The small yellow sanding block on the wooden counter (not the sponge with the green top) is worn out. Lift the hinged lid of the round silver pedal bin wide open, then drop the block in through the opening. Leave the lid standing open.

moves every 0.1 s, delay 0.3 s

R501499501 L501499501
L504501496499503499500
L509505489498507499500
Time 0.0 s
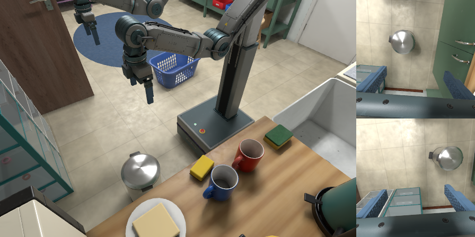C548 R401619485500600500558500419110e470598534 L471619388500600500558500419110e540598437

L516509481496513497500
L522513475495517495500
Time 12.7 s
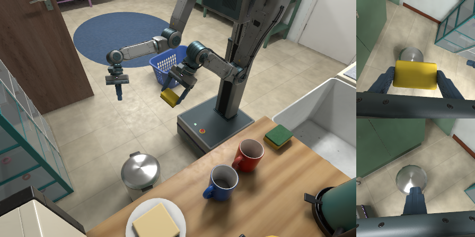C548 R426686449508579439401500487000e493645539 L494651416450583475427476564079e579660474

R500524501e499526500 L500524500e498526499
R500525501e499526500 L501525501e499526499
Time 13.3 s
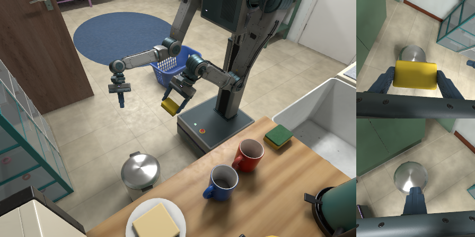C548 R427700449508579439401500487000e493659538 L494665415450583475427476564079e579674473

R501525501e499525500 L501525501e499526499
R501525501e499525500 L500525501e499525499
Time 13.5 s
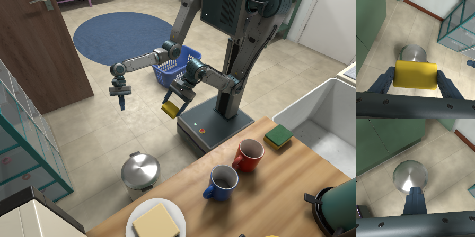C548 R426705449508579439401500487000e493663538 L494669416450583475427476564079e579678473

R500524501e499525500 L500524500e499525499
R500522501e499525500 L500522500e498525498
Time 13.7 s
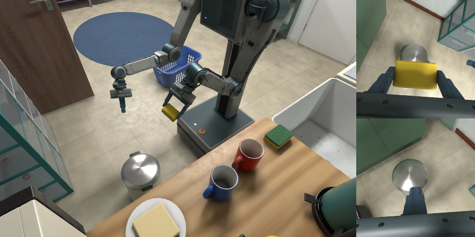C548 R427710449508579439401500487000e493668538 L494674416450583475427476564079e579683473

R500517500e499525499 L501518500e495524497
R501512500e499519499 L501512501e496518497
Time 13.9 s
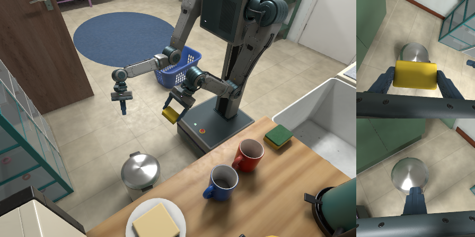C548 R427714449508579439401500487000e493673538 L494679416450583475427475564079e579688474

R501506500 L501506501
hold
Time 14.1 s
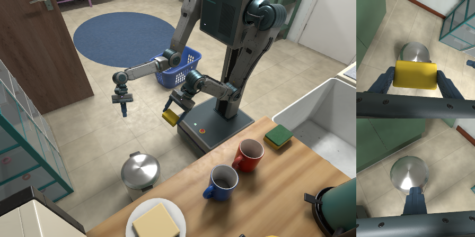C548 R427719449508579439401500487000e493677538 L494683415450583475427476564079e579692473

hold
hold
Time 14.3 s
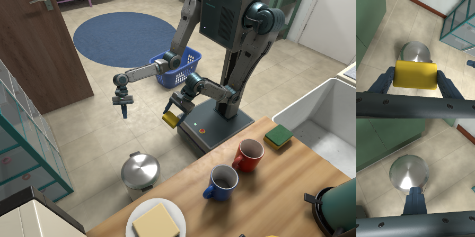C548 R426721449508579439401500487000e493681538 L494686415450583475427476564079e578696473

hold
hold
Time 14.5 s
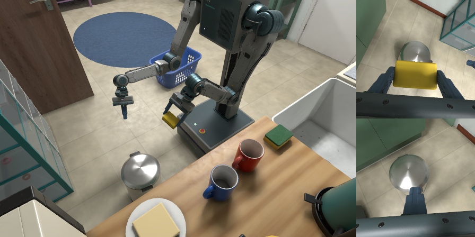C548 R427722449508579439401500487000e493682538 L494686415450583475427475564079e578697473

R500500501 L501500500
R500503501e499505500 L501503501e499505499
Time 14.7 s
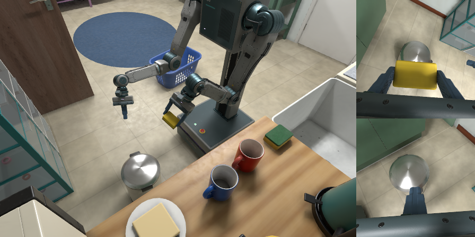C548 R427722449508579439401500487000e493682538 L494687416450583475427475564079e578697473

R501508501e499510500 L501508501e498510499
R501514500e499516500 L500514501e498516499
R501519500e499520500 L500519500e498520499
